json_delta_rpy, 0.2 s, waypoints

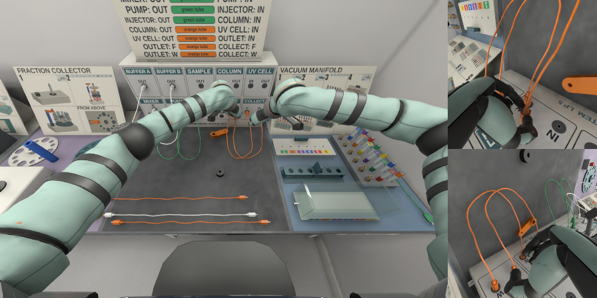R 568 -145 1016, 71 -33 -62, -1 88 -47, 14, tips 14 21 91, 14 58 92, 6 37 62. L 671 -25 961, 71 30 -64, 0 91 42, 3, tips 15 -27 91, 16 -48 92, 5 -38 52. Base. Head 0 46. Camera 124 -1 1392, 62 0 -78, 0 -100 0

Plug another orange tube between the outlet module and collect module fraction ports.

{"right": {"position": {"x": 0.1, "y": 0.1, "z": -0.1}, "grip": 0.17, "thumb": {"thumb_x": 0.4, "thumb_y": -0.3, "thumb_z": -0.1}, "index": {"index_x": 0.1, "index_y": -0.6, "index_z": 0.0}, "middle": {"middle_x": 0.0, "middle_y": -0.1, "middle_z": -0.6}}, "left": {"position": {"x": 0.7, "y": 0.7, "z": 0.0}, "rotation": {"roll": -0.1, "pitch": -0.1, "yaw": 0.0}, "grip": 0.00, "thumb": {"thumb_x": 0.0, "thumb_y": -7.0, "thumb_z": -3.0}, "index": {"index_x": -0.2, "index_y": 7.0, "index_z": -4.0}, "middle": {"middle_x": 0.0, "middle_y": 0.0, "middle_z": -0.1}}, "base": {"forward": 0.0, "left": 0.1, "turn_left": 0.0}}
